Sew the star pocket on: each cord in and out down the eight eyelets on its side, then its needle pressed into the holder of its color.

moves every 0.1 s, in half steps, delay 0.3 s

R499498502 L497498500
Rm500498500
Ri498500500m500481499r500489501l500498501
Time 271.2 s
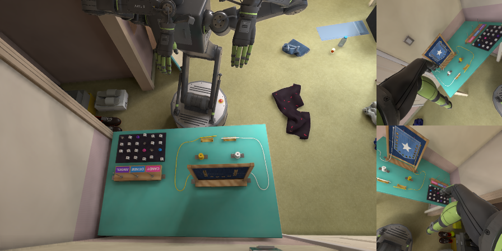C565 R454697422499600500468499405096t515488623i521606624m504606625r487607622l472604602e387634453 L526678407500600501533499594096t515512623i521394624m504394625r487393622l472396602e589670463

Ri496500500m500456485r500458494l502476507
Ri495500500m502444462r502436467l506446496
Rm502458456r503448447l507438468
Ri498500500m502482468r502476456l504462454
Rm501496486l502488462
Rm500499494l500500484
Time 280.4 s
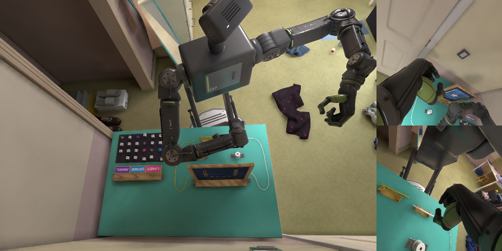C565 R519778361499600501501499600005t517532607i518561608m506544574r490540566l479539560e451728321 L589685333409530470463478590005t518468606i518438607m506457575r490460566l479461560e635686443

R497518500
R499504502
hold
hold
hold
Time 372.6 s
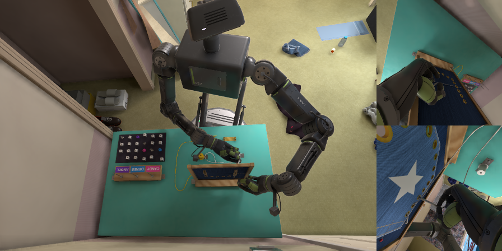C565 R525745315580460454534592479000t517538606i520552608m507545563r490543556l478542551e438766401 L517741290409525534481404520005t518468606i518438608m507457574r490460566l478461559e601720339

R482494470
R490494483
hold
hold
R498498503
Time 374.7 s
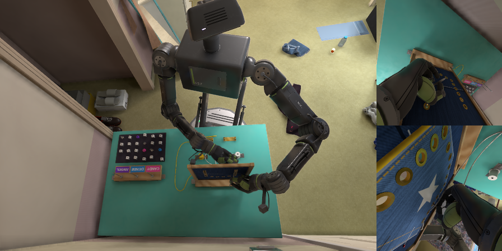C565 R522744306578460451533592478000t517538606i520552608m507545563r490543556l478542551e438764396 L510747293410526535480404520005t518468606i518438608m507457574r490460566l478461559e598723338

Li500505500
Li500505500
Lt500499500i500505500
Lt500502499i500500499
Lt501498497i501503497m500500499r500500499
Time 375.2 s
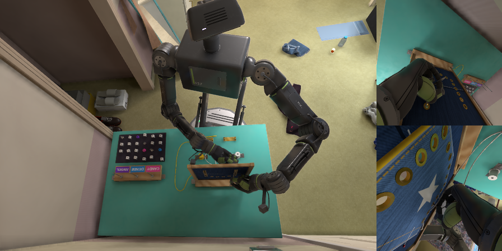C565 R522744306578460451533592478000t517538606i520552608m507545563r490543556l478542551e438764396 L510746293410526535480404520000t518463607i519445608m507457574r490460566l478461559e598723338

Lt501493495i501506495m500500497r500500497l501500497
Lt501491495i502508495
Lm500500497r500500497
Li501508496m500500497r500500497l501499498
Lt500492497m500500497l501499498
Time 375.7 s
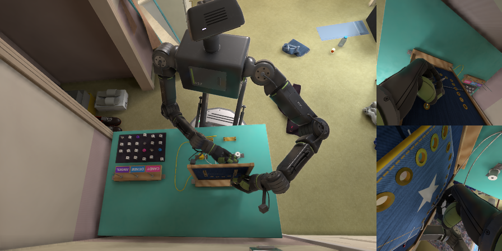C565 R522744306578460451533592478000t517538606i520552608m507545563r490543556l478542551e438764396 L510746293410526535480404520000t518463605i519447607m507456572r490460564l479461558e598723338

Li499508495m500500497r500500497l500500498
Lm500500497r500500497l500500498
hold
Lt502492496m500500497r500499497l500499498
Ri502490493
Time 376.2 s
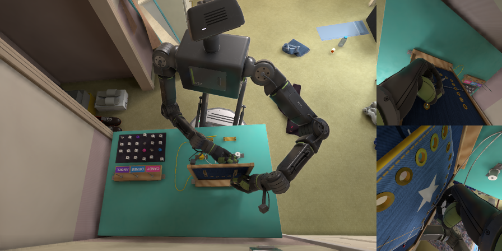C565 R522744307578460451533592478000t517538606i520552608m507545563r490543556l478542551e437764396 L510746293410526535480404520000t517462605i519448607m507456568r490460560l479460554e598723338

Rt502507496i501494495m500500503r500499502l501499501
Rt501500499i500503498m499499506r500499504l501499503 Lm500499498r500499499l500499499
Rt501495501i499509499m499499511r500497507l501497506
Rt500493502i498510500m500499508r500498508l501498507
Rt500494501m500500506l500499505 Lr499499499
Ri499503501m500500502r500500502
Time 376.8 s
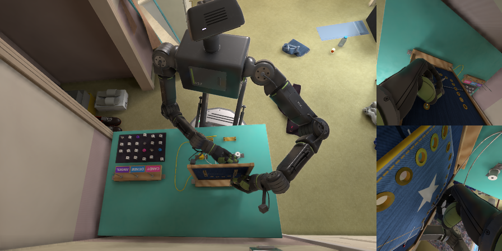C565 R522744306578460451533592478000t517538606i520553608m507544565r490542558l478541552e438764396 L510746293410526535480404520000t517462605i519448607m507456564r490459557l478459552e598723338

Rt500500499r500500501l500500501
Ri500499500
hold
R497498505
R487504511
R479510519 L498496499
R475514531 L489494485
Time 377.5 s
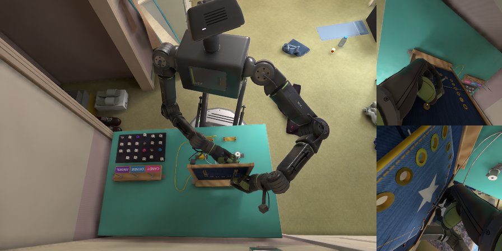C565 R522744306578460451533592478006t518532606i518562608m506543574r490540566l479539559e438764396 L510746293410526535480404520000t517462605i519448607m507455563r489458556l478458551e598723338

R475514541497500500500 L480492469
R470510545492498504500 L475488455499502502500
R465504546484492508500 L479482453494502505500
R457492543472488515500e424484514 L494460471483504513500
R450482538463484520500e412472503 L513438492475506521500e526486511
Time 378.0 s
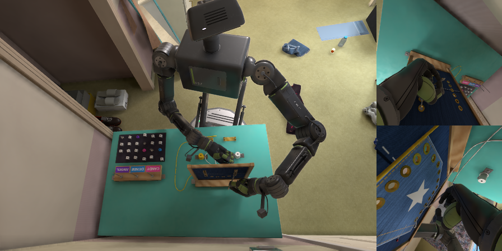C565 R516747314578460451532592476005t518532606i518562608m506543574r490540566l479539559e433766403 L507746288410526535481404520000t517462605i519448607m507455563r489458556l478458551e595723335

R448476534459480523500e409460497 L528418505466508530500
R447474533458480524500e410454495 L533406512460510535500
R445474529458480524500e415450496 L536400516459512537500
R444474527457478523500 L536400518459512537500
R444474524457478523500 L535400520459510537500
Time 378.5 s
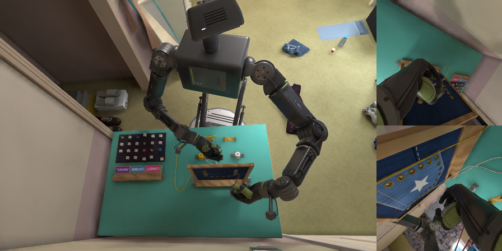C565 R504744325590464474521586454005t518532606i518562608m506543574r490540566l479539559e413761408 L509730282408516536500409541000t518462605i519448607m507455563r489458556l478458551e596721335

R447474523458480524500 L535402523459512537500
R449474520458480524500 L536404528459512537500
R454476516462480522500 L537408531459512537500
R465480512471484516500 L534416534458512539500
R475488507480490510500 L530430536460512538500
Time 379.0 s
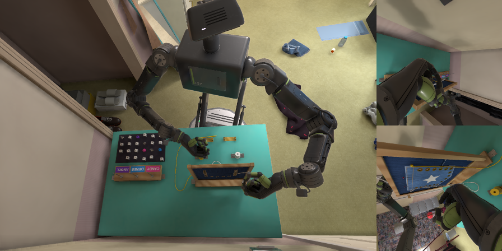C565 R489738333599484506515564424005t518532606i518562608m506543574r490540566l479539559e391746409 L520700288410498544537441572000t517462605i519448607m507455563r489458556l478458551e607721345

R487492505488494506500 L523456536463512535500
L516484533467510528500
R499498502 L504512525478506521500
L496526517489504512500
L496520509494502505500
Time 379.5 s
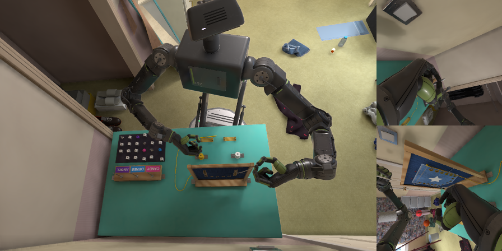C565 R483736335599496517516552416005t518532606i518562608m506543574r490540566l479539559e388742409 L528685296417488554556481581000t517462605i519448607m507455563r489458556l478458551e606728349

hold
L498498503500502500500
hold
hold
hold
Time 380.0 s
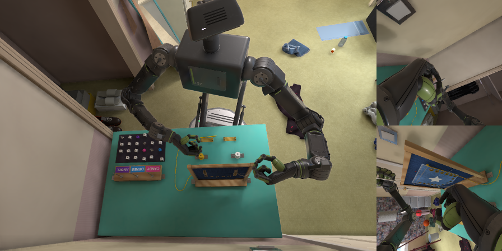C565 R483736335599495517516552416005t518532606i518562608m506543574r490540566l479539559e388742409 L528689299419486558559493581000t517462605i519448607m507455563r489458556l478458551e602736352

hold
hold
hold
hold
hold
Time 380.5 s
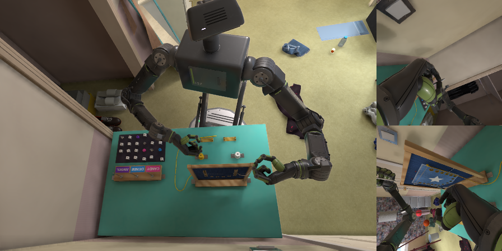C565 R483736335599495516516552416005t518532606i518562608m506543574r490540566l479539559e388742409 L528689299420486558559493580000t517462605i519448607m507455563r489458556l478458551e602736352

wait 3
L495506507496500495500t502493497i502509494
L491514509494500491500
L492510511495500494500
L495502514
L498498516
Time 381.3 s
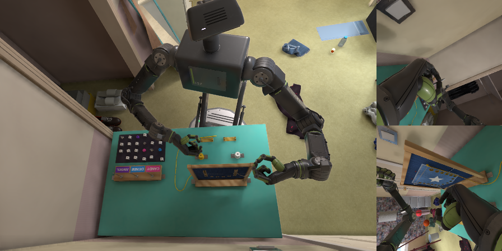C565 R483736335599495516516552416005t518532606i518562608m506543574r490540566l479539559e388742409 L528690299420488558559493580000t517462605i519448607m507455563r489458556l478458551e602736352

L500500514
L500510510
L499524504500500497500
L500538503501500496500
L502554501
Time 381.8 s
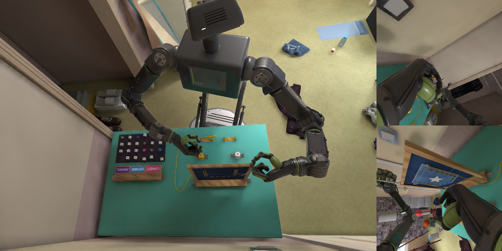C565 R483736335599495517516552416005t518532606i518562608m506543574r490540566l479539559e388742409 L527692302419491558559493580000t518462605i519448607m507455563r489458556l478458551e603737354

L504562501503500495500
L506562499503500495500
L504556501503500495500
L503546502
L503530502
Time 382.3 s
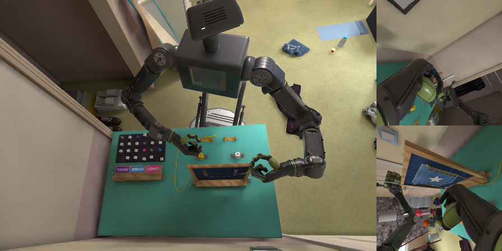C565 R483736335599495516516552416005t518532606i518562608m506543574r490540566l479539559e388742409 L527702303419492558559491581000t520463606i519448607m507455563r489458556l478458551e603740358

hold
hold
hold
L500486500498498499500t497492496
L501462498496494499500
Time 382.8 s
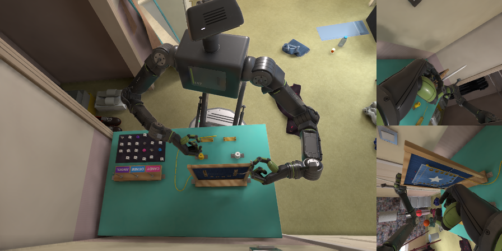C565 R483736335599495516516552416005t518532606i518562608m506543574r490540566l479539559e388742409 L528710302419493558558489580000t521463606i519448607m507455563r489458556l478458551e602743361

R500498503 L504430498492488501500
L503408500489486502500e520464485
L502396497487484501500
L503392495487482501500
L505392493486480502500
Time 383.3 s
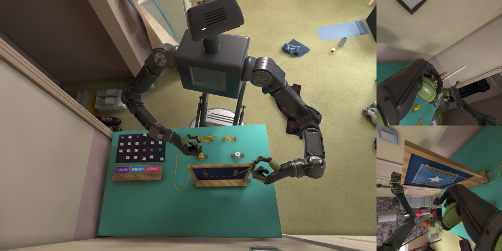C565 R483736335599495517516552416005t518532606i518562608m506543574r490540566l479539559e388742409 L529703301416495554555491583000t520463606i519448607m507455563r489458556l478458551e603740359

L505390493483478503500
L503390495483478503500
L505392496484478501500
L506392495483476503500
L506392495483476503500
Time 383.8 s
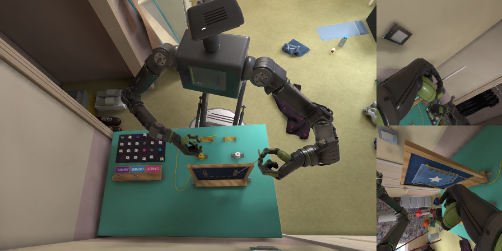C565 R483736335599495516516552416005t518532606i518562608m506543574r490540566l479539559e388742409 L530672298407501537537505593000t520463606i519448607m507455563r489458556l478458551e610723352

L505392493483476503500
L506392492482476502500
L507392493480474503500
L507392493480474503500
L507392493480474503500
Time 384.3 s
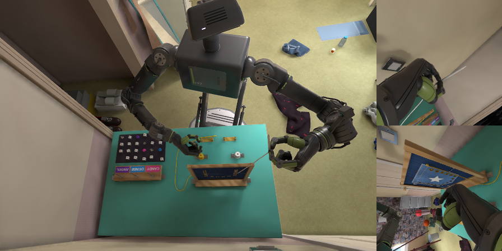C565 R483736335599495516516552416005t518532606i518562608m506543574r490540566l479539559e388742409 L531646295402504519519519596000t520463606i519448607m507455563r489458556l478458551e614708348

L507392493480474503500
L506392495480472503500
L506392495480472503500
L506394495480472503500
L507394493480472503500t497492496i502509493
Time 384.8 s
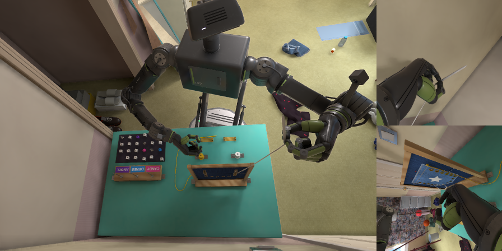C565 R483736335599495516516552416005t518532606i518562608m506543574r490540566l479539559e388742409 L534614290400503492494539592000t519463606i519448607m507455563r489458556l478458551e606690336

L507394493479472502500
L506396492479472502500
L506396492479472505500
L506396492478472504500
L504404491479472502500
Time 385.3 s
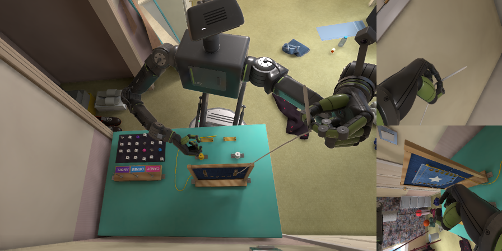C565 R483736335599495516516552416005t518532606i518562608m506543574r490540566l479539559e388742409 L536586286406497466471555578000t518462606i520448608m507455563r489458556l478458551e593672329

L503414492483474503500
L503432495486482502500
L501454498489488502500
L502478501495492504500e494488505
L500492503
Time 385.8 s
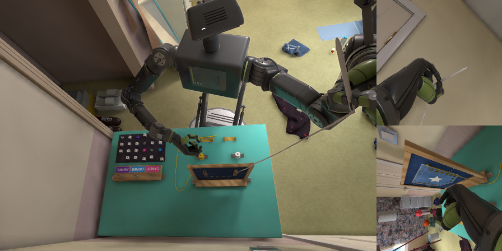C565 R483736335599495517517552416005t518532606i518562608m506543574r490540566l479539559e388742409 L538560282417488446453567558000t517462606i520448608m507455563r489458556l478458551e581656329

hold
hold
hold
hold
R504500501489498502500 L494518501502504494500t501493496
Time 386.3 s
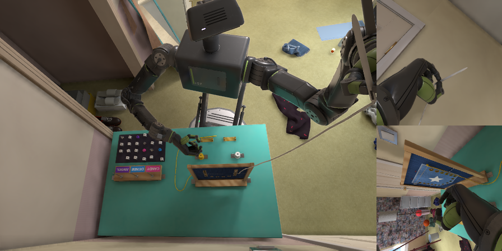C565 R483736335599495517516552416005t518532606i518562608m506543574r490540566l479539559e388742409 L538555281419485443449568553000t517462606i520448608m507455563r489458556l478458551e580654329

R511502498478496507500 L491540499505506489500
R518502496470494511500 L489564495509508487500
R519502494466494513500 L486582495512512484500
R519502494466494513500 L483594493512514479500
R519502494466492513500 L480598493511516478500e542556503
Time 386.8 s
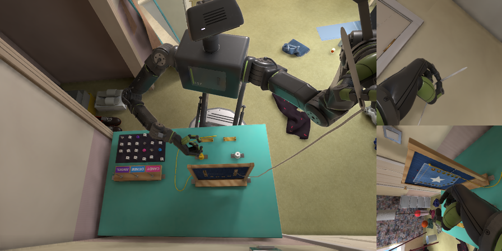C565 R484737335598499518517546413005t518532606i518562608m506543574r490540566l479539559e389743409 L537560281418489444453569556000t517462606i520448607m507455563r489458556l478458551e582657329

R518502496466492513500 L479600495508518479500e544558507
R520502497466494513500 L481600496505518479500
R519502494466494510500 L481600496504516481500
R519504494466492510500 L481600496504516481500
R519504494466492513500 L481602496501518481500
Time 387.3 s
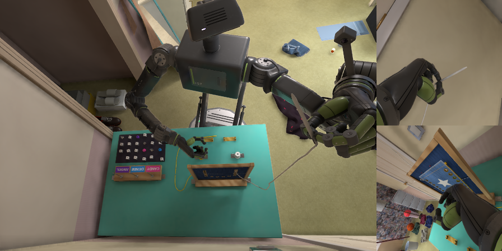C565 R490739333596519522520515403005t518532606i518562608m506543574r490540566l479539559e393746404 L532590278410511457476569568000t517463606i520448607m507455563r489458556l478458551e594675329

R519502494466492513500 L481602496498520482500
R517502493466492513500 L481602496497520483500e531548522
R517502493465492512500 L481602496497520483500
R518502496466492510500 L482602497496520485500
R518502496467492511500 L482602497494520484500
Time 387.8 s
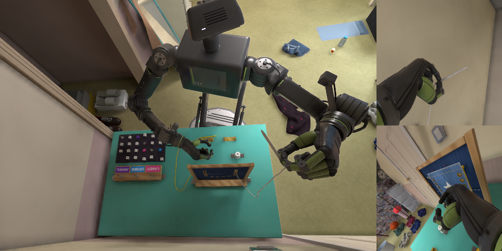C565 R495741331591535521526489404005t518532606i518562608m506543574r490540566l479539559e397748400 L528617277408526471497570571000t517463606i520448607m507455563r489458556l478458551e601688332

R517502493466494513500 L482602497493520485500
R519502491465492512500 L482604497492520487500
R519504491465492512500 L482604497490522486500
R519502491467492511500 L484604498490522486500
R517502493467492511500 L484604498489522487500
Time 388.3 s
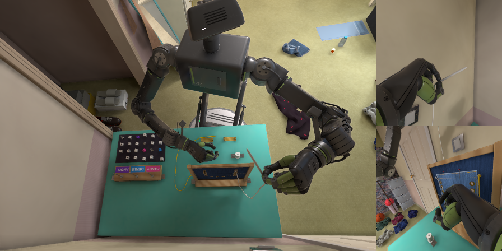C565 R500742327585552512536460416005t518532606i518562608m506543574r490540566l479539559e402749395 L523649276408538488521572566000t517462606i520448607m507455563r489458556l478458551e606704338

R519504494466492513500 L484606498487522488500e477556501
R519504494465492512500 L484606498487524488500e474550499
R519504491465492512500 L486604500485524490500
R517504490466492513500 L484604501485524490500
R519502491466490513500 L484604501484524491500
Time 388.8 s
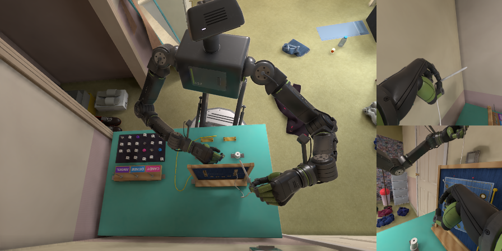C565 R505744324578563500548441435005t518532606i518562608m506543574r490540566l479539559e406750391 L519679275412548502542575552000t517462606i520448607m507455563r489458556l478458551e601720338

R519504491467490511500 L486604500484524491500
R519506491467492511500 L486606500484524491500
R519504491466492513500 L486606502483526493500e462522488
R517504490466490513500 L486606502483526493500
R514502490471492509500 L487602501481526492500
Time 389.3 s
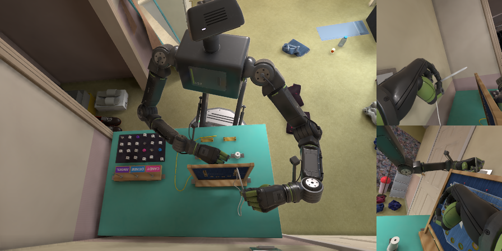C565 R510746320571569487559431458005t518532606i518562608m506543574r490540566l479539559e410750387 L516706275418555513556576532000t517462606i520448607m507455563r489458556l478458551e593730338

R512502494478494507500 L486602502480526493500t502493497
R506500499488498503500 L486598502482524494500
L488588503483522496500
L490566503488518496500
R499498502 L493544503491512496500
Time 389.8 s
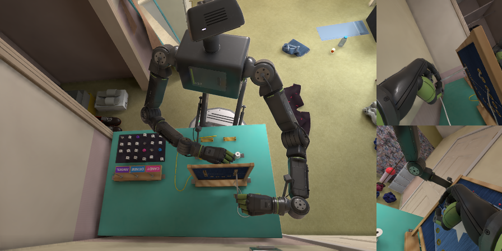C565 R514748317566570473568429483005t518532606i518562608m506543574r490540566l479539559e415750384 L513736275425563522565576505000t517463606i520448607m507455563r489458556l478458551e581735334

L498520503494506498500
hold
hold
hold
hold
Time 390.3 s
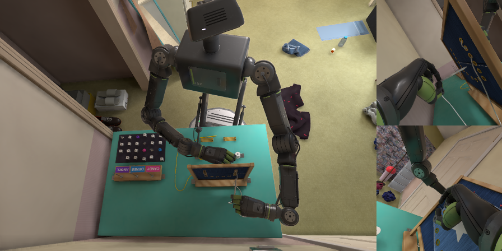C565 R515748316566570471568429484005t518532606i518562608m506543574r490540566l479539559e415750384 L512752276430567526566574488000t518463606i520448607m507455563r489458556l478458551e571735329

hold
hold
hold
hold
hold
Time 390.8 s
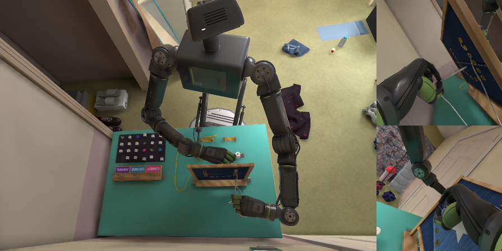C565 R515748316566570471568429484005t518532606i518562608m506543574r490540566l479539559e415750384 L512752276430567526566574487000t518463606i520448607m507455563r489458556l478458551e571735329

hold
hold
hold
hold
hold
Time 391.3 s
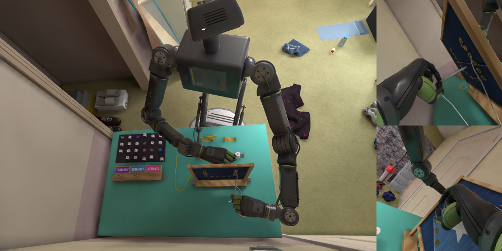C565 R515748316566570471568429484005t518532606i518562608m506543574r490540566l479539559e415750384 L512752276430567526566574488000t518463606i520448607m507455563r489458556l478458551e571735329

hold
hold
hold
L497498515498500499500
L497500525497498500500
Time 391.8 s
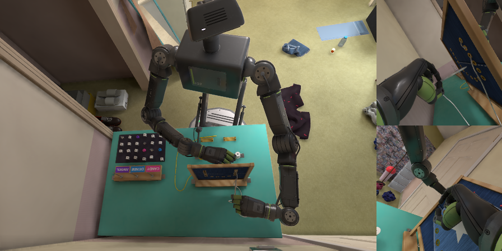C565 R515748316566570471568429484005t518532606i518562608m506543574r490540566l479539559e415750384 L512752276430567526566574488000t518463606i520448607m507455563r489458556l478458551e571735329

L497500528497498500500
L500496524e520510517
L502496521e520506514
L502498521e513508512
L498498523499506502500e507506507
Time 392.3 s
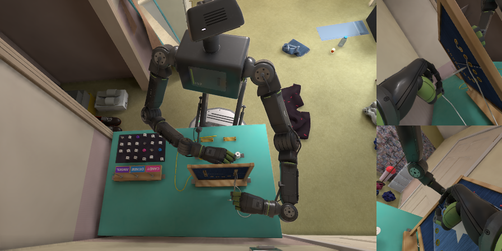C565 R515748316566570471568429484005t518532606i518562608m506543574r490540566l479539559e415750384 L511753280430567524566574487000t518463606i520448607m507455563r489458556l478458551e576738334

L496496527497512500500e502500501
L496496534496518499500
L497496539497520498500
L500498542498516499500
L505498541
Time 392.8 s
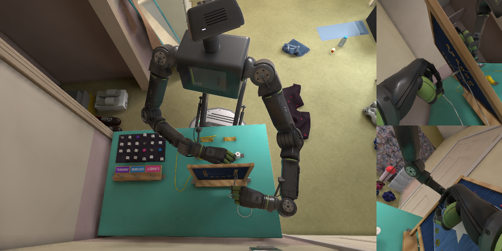C565 R515748316566570471568429484005t518532606i518562608m506543574r490540566l479539559e415751384 L512753285431567527565574484000t518463606i520448607m507455563r489458556l478458551e579740336

L510498537
L510498531500502500500
L503498520
L500498507
hold
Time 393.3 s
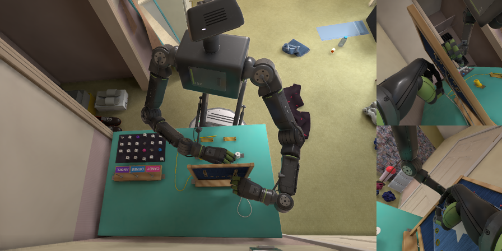C565 R515748316566570471568429484005t518532606i518562608m506543574r490540566l479539559e415750384 L513753296435568533564573475000t518463606i520448607m507455563r489458556l478458551e583742341

hold
hold
hold
hold
hold
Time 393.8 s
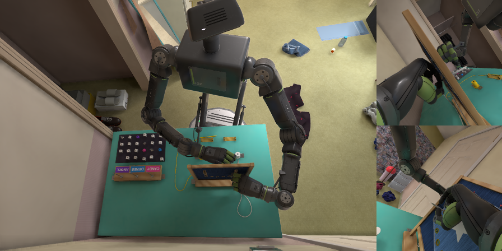C565 R515748316566570471568429484005t518532606i518562608m506543574r490540566l479539559e415750384 L514753297435568534564573475000t518463606i520448607m507455563r489458556l478458551e583742341

hold
R500498503497500500500
R514500498493506503500 Lt503493497
R527502493488512503500
R530504492488512503500
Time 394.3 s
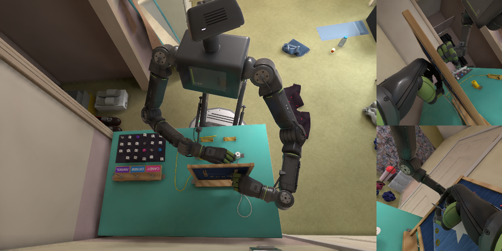C565 R515748316566570471568429484005t518532606i518562608m506543574r490540566l479539559e415750384 L514753298435568534563573475000t518463606i520448607m507455563r489458556l478458551e583742341

R526506491490510503500
R520510492494506501500
R515512493
R507506497
hold
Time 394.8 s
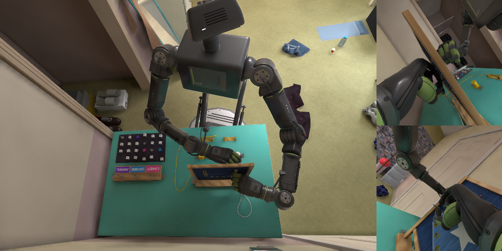C565 R521749314561568460569429484005t518532606i518562608m506543574r490540566l479539559e419752383 L514753298435568534563573475000t519463606i520448607m507455563r489458556l478458551e583742341

hold
Rt500504500i501495500
hold
Rt500504500i501495500
Ri500495500
Ri500495500
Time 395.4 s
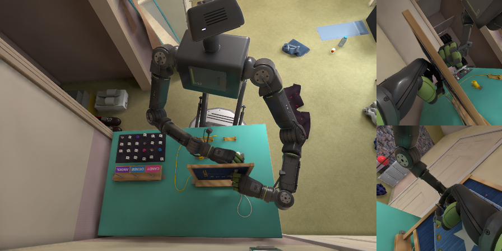C565 R523751312561568459568429484004t518533606i518561608m506543574r490540566l479539559e422752382 L514753298435568534563573475000t519463606i520448607m507455563r489458556l478458551e583742341

Rt500501500i500495500
Rt500499499i500498498
Rt501504497i501496496m500500498r500500498l500501499
Rt501508495i502493494m500500497r500500497l501500497
Rt501509495i501492495m500500497
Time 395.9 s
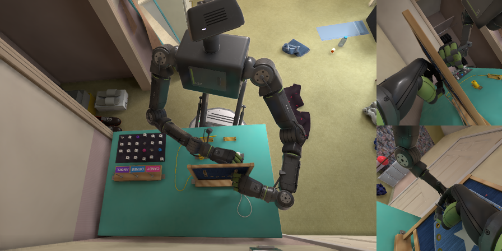C565 R523751312561568459568429484000t517536607i519554609m506543574r490540566l479539559e421752382 L514753298435568534563573475000t519463606i520448607m507455563r489458556l478458551e583742341

Rt501509496i501492496m500500497r500500497l501501497
Rm500500497r500500497l501500498
Ri502492496m500500497l500500498
Rm500500497r500500497l500500498
Rt501509496i501491495m500500497l500500498
